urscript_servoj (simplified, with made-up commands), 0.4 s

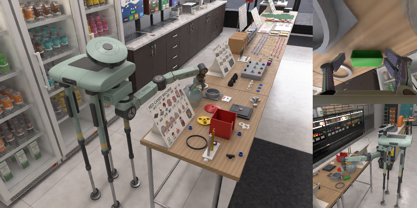R joints -84 101 89 41 99 100 86, 492 654 28, -21 18 -96, -67 -75 0, 102. Torso joints 567. Base. Camera 1070 -1025 998, -43 73 -53, 87 49 -3
servoj([-1.4579, 1.7646, 1.5606, 0.7230, 1.7340, 1.7503, 1.5006])
rq_move(39)
set_torso([0.567])
set_base([0.000, 0.000, 0.0000])

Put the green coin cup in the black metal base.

servoj([-1.4659, 1.7627, 1.5597, 0.7386, 1.7331, 1.7473, 1.5015])
rq_move(111)
